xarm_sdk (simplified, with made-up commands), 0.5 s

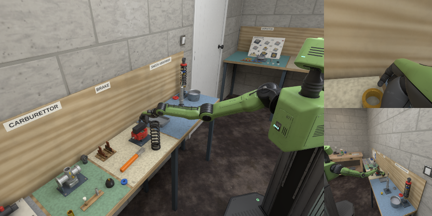R 695 -563 30, 47 6 -88, 28 -96 9, 38, tips 15 10 124, 15 84 125, 6 43 75, -10 40 66. Base. Camera 741 554 768, -15 -86 -48, -98 19 -3
arm.set_servo_cartesian([695.2, -562.9, 30.4, 174.3, -27.8, 18.8])
arm.set_gripper_position(338)
arm.move_thumb(15.4, 10.3, 124.1)
arm.move_index(15.3, 83.6, 125.4)
arm.move_middle(6.2, 43.3, 74.5)
arm.move_ring(-9.9, 40.2, 66.4)
base.move(0.0, 0.0, 0.0)

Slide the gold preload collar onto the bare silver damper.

arm.set_servo_cartesian([701.1, -560.8, 19.3, 174.4, -27.8, 20.1])
arm.set_gripper_position(341)
arm.move_thumb(15.4, 10.1, 124.1)
arm.move_index(15.4, 83.4, 125.4)
arm.move_middle(6.9, 43.3, 74.1)
arm.move_ring(-10.1, 40.2, 66.7)
